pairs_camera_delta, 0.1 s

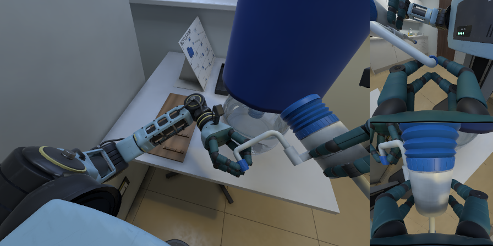R 275 54 297, -10 46 88, 92 -30 26, 63, tips 18 -40 130, 19 39 131, -19 39 131, -19 -39 131. L 124 99 379, 40 66 -64, -92 30 -26, 14, tips 19 16 130, 19 -14 130, -19 -5 130, -19 5 130. Base. Head 35 48. Camera 1312, 0 -67 -74

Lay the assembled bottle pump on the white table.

R: position x=+0 y=+0 z=+0 rotation rx=-0.1 ry=+0.1 rz=-0.1 grip=-15 thumb thumb_x=+0 thumb_y=+35 thumb_z=-10 index index_x=+4 index_y=-53 index_z=-23 middle middle_x=+4 middle_y=-52 middle_z=-23 ring ring_x=+4 ring_y=+52 ring_z=-23 | L: position x=-9 y=+1 z=-5 rotation rx=-12.7 ry=-27.9 rz=+13.2 grip=-14 thumb thumb_x=+0 thumb_y=-20 thumb_z=-10 index index_x=+0 index_y=+29 index_z=-16 middle middle_x=+0 middle_y=+27 middle_z=-18 ring ring_x=+0 ring_y=-27 ring_z=-18 | base forward=+0 left=+0 turn_left=+0.0
